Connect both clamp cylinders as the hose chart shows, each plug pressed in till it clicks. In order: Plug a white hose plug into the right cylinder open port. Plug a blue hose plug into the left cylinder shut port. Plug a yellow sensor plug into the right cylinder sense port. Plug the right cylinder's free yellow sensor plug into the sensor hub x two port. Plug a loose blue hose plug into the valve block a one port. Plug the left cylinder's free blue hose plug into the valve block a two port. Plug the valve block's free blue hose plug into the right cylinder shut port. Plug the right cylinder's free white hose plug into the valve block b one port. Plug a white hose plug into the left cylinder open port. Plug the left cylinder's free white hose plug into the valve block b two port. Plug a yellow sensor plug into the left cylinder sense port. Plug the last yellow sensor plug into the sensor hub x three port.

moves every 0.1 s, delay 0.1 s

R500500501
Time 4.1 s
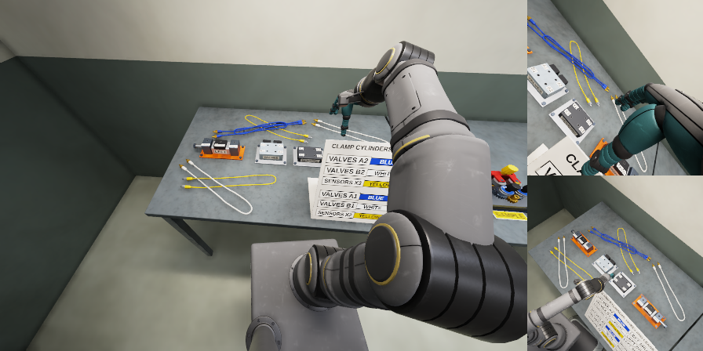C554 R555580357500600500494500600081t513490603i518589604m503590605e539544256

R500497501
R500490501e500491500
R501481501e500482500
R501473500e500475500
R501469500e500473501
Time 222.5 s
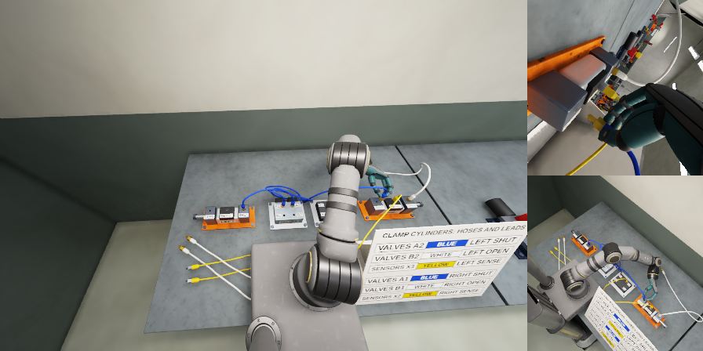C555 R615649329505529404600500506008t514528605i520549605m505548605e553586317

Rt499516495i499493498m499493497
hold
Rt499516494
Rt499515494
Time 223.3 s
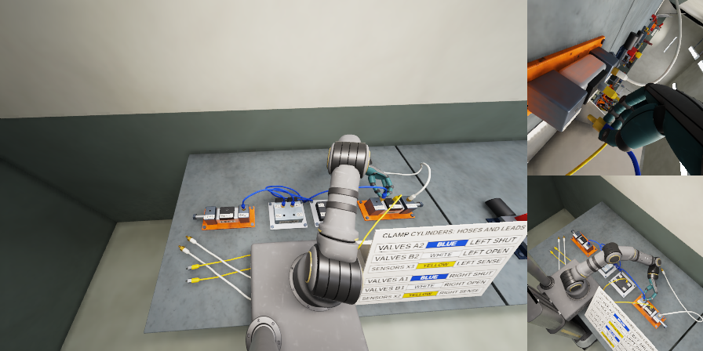C555 R615649329505529404600500506008t514528604i520549605m504548605e553586317

Rt499515495m500493496
hold
Rt499516494
Rt499515494i499493497
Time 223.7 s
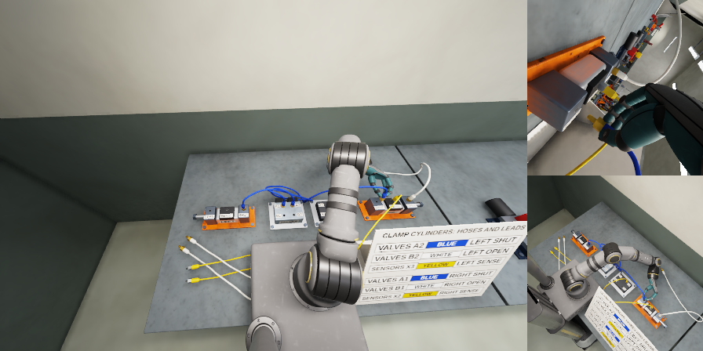C555 R615649329505529404600500506007t514528604i520549605m504548605e553586317

Rm500493497
Rt499516494
hold
Rt498515495
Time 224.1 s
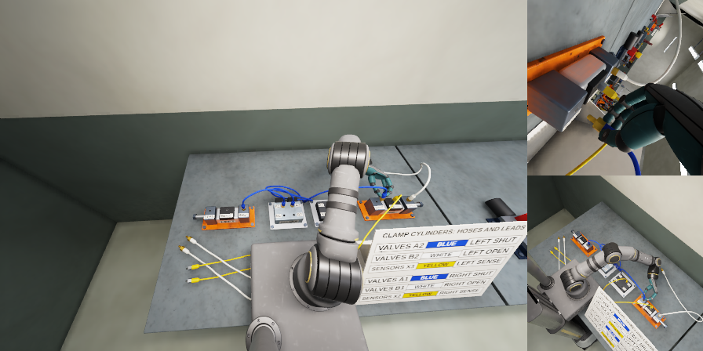C555 R615649329505529404600500506007t514528604i520549605m505548605e553586317

Rt499516495
Rt499515495
hold
Rt499517494
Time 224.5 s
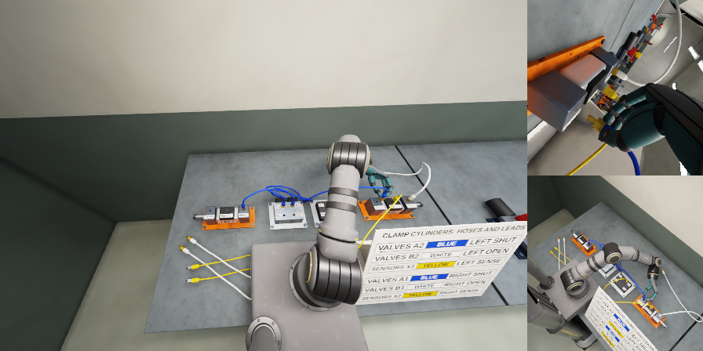C555 R615649329505528404600500506007t513528604i520548604m505548605e553586317

Rt499516495
hold
Rt499517494
Rt499516494
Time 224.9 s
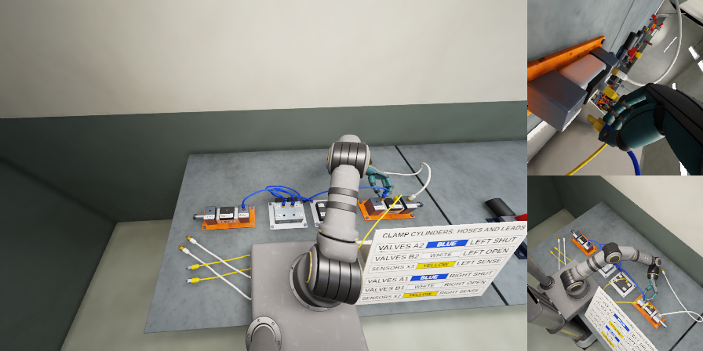C555 R615649329505529404600500506007t513528605i520548604m505548605e553586317

hold
hold
hold
hold
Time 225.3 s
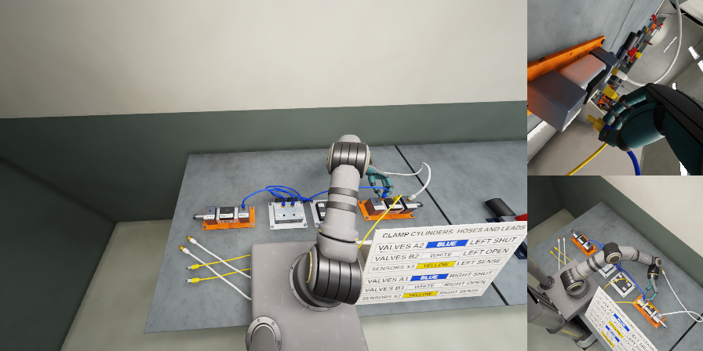C555 R615649329505529404600500506007t513528605i520548604m505548605e553586317

hold
hold
hold
hold
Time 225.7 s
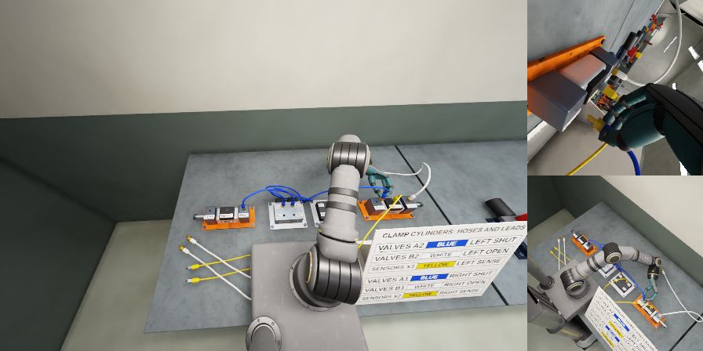C555 R615649329505529404600500506007t513528605i520548604m505548605e553586317

hold
hold
hold
hold
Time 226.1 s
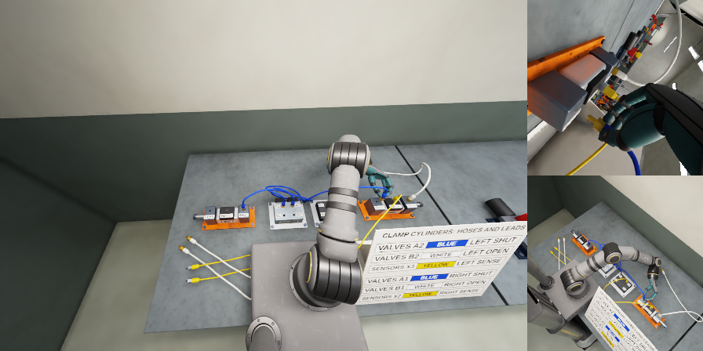C555 R615649329505529404600500506007t513528605i520548604m505548605e553586317

hold
hold
hold
hold
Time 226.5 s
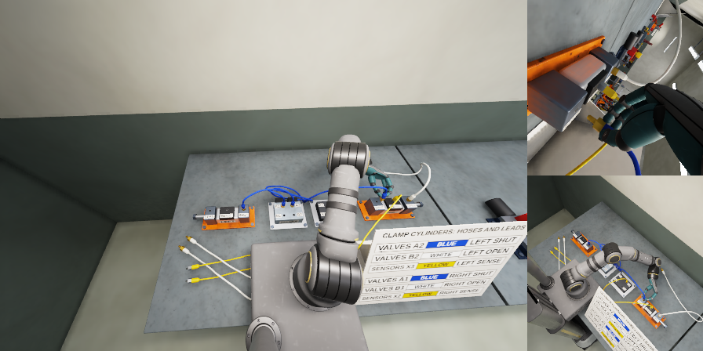C555 R615649329505529404600500506007t513528605i520548604m505548605e553586317

hold
Ri498493498
hold
hold
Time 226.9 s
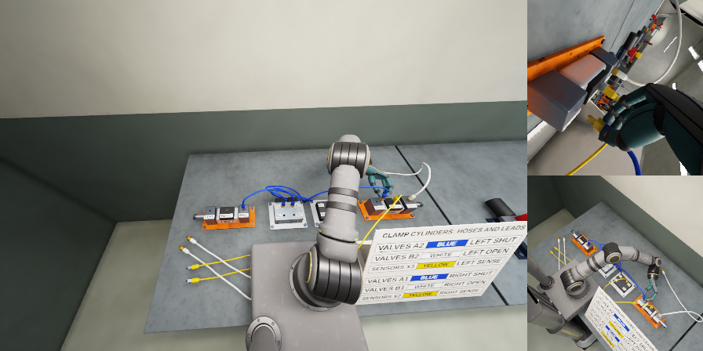C555 R615649329505529404600500506007t513528605i520548604m505548605e553586317

hold
hold
hold
Ri499492497
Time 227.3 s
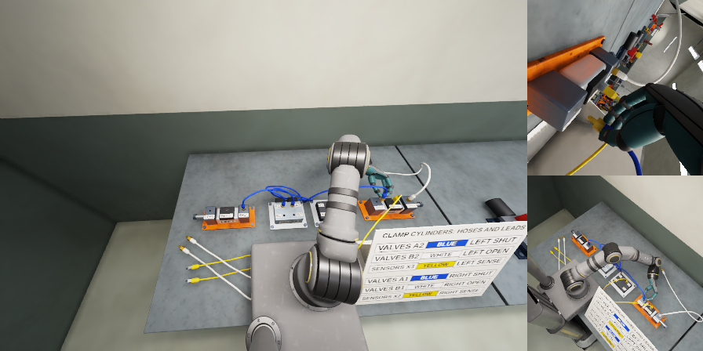C555 R615649329505528404600500506007t513528605i519549605m505548605e553586317

hold
hold
Rt500517493m500492496
Rt499516494
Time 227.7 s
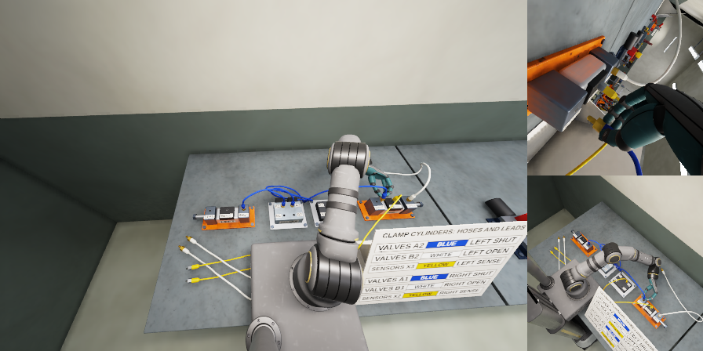C555 R615649329505529404600500506007t513528605i520549605m505548605e553586317

Rt499517493
Rt499515495m500493497
hold
hold
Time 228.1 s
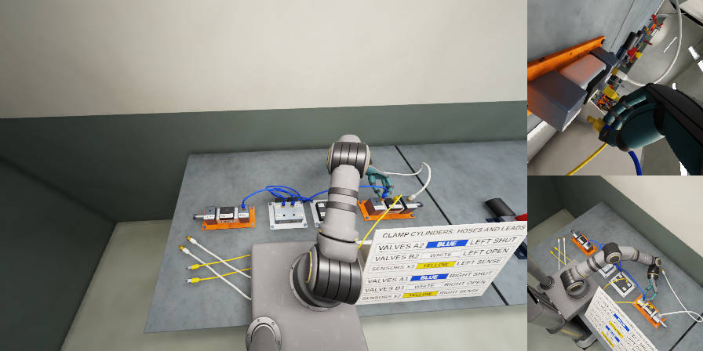C555 R615649329505529404600500506007t513528604i520548605m505548605e553586317

Rt499516494
Ri499493497
hold
hold
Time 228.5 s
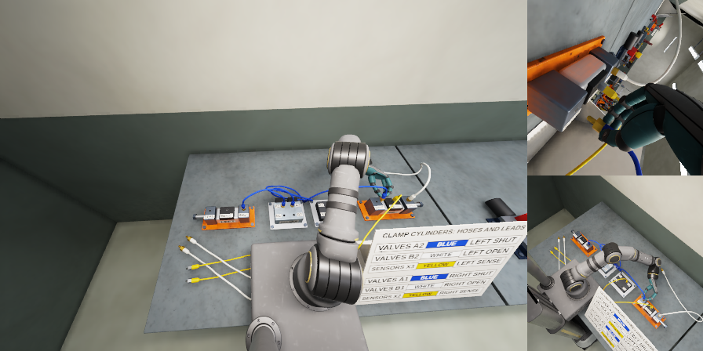C555 R615649329505529404600500506007t513528604i520548605m505548605e553586317

Rt499515495
hold
Rt500516494
Ri498494498
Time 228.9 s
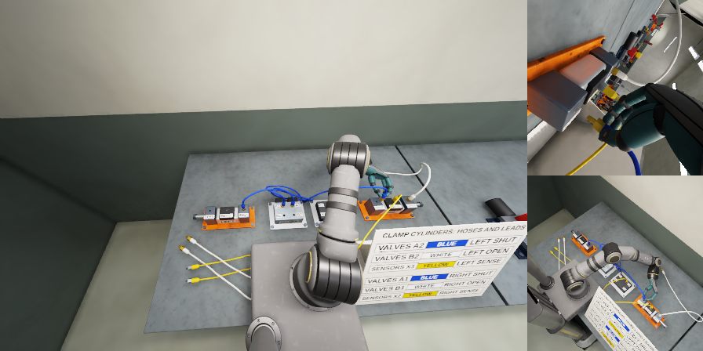C555 R615649329505529404600500506007t513528605i520548604m505548605e553586317

hold
Rt502509496i499497499m500496498
Rt502510496i499496499m500495498
Rt500496503i501500502m500499502
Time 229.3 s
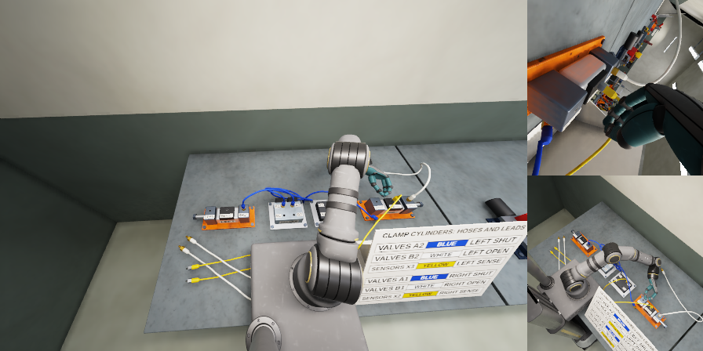C555 R615649329505528404600500506000t513538601i519545603m505543603e553586317

Rm500499502
Rt500498503i501498501
R500499501501501500500t500494501i500502500m500506500
R498498503505505499500t500490500i500509500m500512500
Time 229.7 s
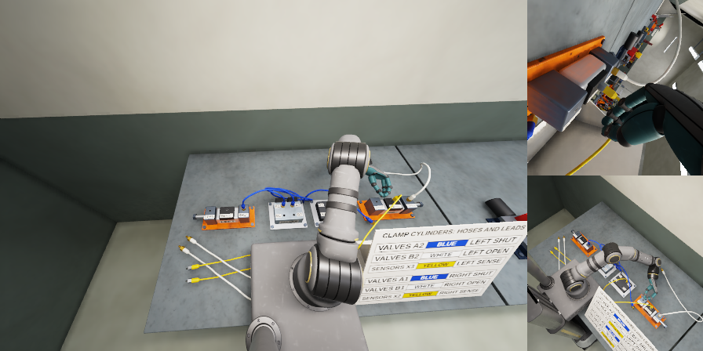C555 R615649329505529404600500506000t513535604i520545606m505543605e553586317

R496496506510510497500t499487500i500513500m500514500
R494494510517517494500
R492492514522522492500t500494500
R491491516525526491500
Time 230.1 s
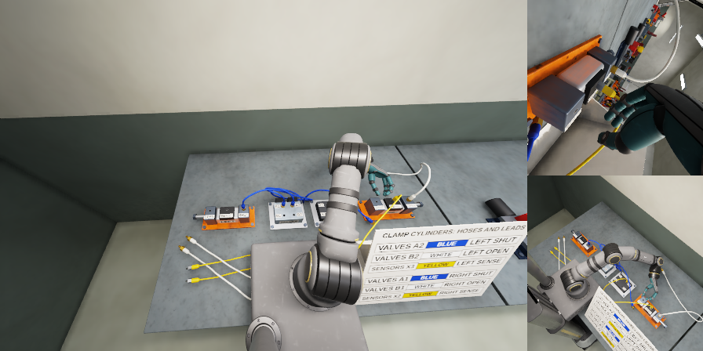C555 R613648331498537407600497496019t512523605i520555605m505556605e554586317

R489491516526527491500
R489491516527528491500
R488491515527528490500
R488492512526528488500
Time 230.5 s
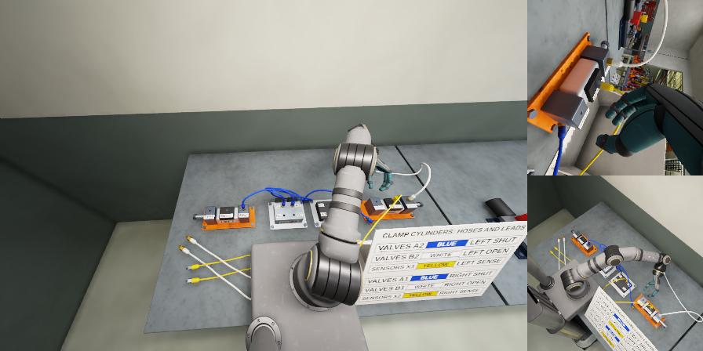C554 R608644341478563426594492466024t513521604i520557606m505557605e556584321

R488494507524528486500
R487498499519528482500
R487502490513529478500
R487506482507528475500
